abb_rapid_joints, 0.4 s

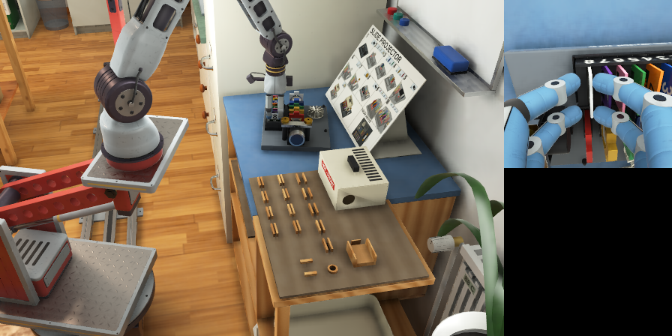R joints -39 30 120 4 28 -60, 647 305 82, 0 4 -100, -9 100 4, 11, tips 19 -14 146, 18 12 145, -18 13 145, -18 -14 147. Torso joints 412. Base. Camera 822 -1080 924, -14 78 -61, 98 17 -1
MoveAbsJ [-38.9,29.9,120.1,3.8,28.4,-59.6], vmax, fine, tool0;
g_MoveTo 10.7;
Set_thumb [18.7,-14.4,146.2];
Set_index [18.4,12.4,145.0];
Set_middle [-18.4,12.9,145.3];
Set_ring [-18.4,-14.3,147.1];
Set_torso [411.6];
Set_base [0.0,0.0,0.0];

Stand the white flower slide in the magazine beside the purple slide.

MoveAbsJ [-38.8,29.8,120.2,3.8,28.3,-59.7], vmax, fine, tool0;
g_MoveTo 19.3;
Set_thumb [18.8,-14.6,146.2];
Set_index [18.4,21.3,146.7];
Set_middle [-18.4,20.4,147.0];
Set_ring [-18.4,-14.9,147.1];
